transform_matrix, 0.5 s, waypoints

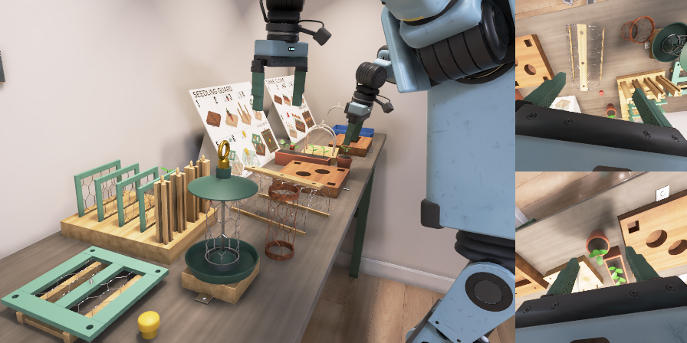R 428 -175 960, 17 4 -98, -26 96 0, 76. L 329 293 1121, 1 -1 -100, -1 100 -1, 110. Base. Camera -190 860 1225, 67 -67 -32, -69 -72 4
right matrix: -0.950 -0.265 0.168 0.428 -0.261 0.964 0.042 -0.175 -0.173 -0.004 -0.985 0.960; gripper: 0.076
left matrix: -1.000 -0.009 0.010 0.329 -0.009 1.000 -0.005 0.293 -0.010 -0.006 -1.000 1.121; gripper: 0.110
base: 0.000 0.000 0.000

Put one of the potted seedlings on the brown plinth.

right matrix: -0.950 -0.264 0.168 0.446 -0.261 0.964 0.042 -0.179 -0.173 -0.004 -0.985 0.884
left matrix: -1.000 -0.009 0.010 0.329 -0.009 1.000 -0.005 0.293 -0.010 -0.005 -1.000 1.121
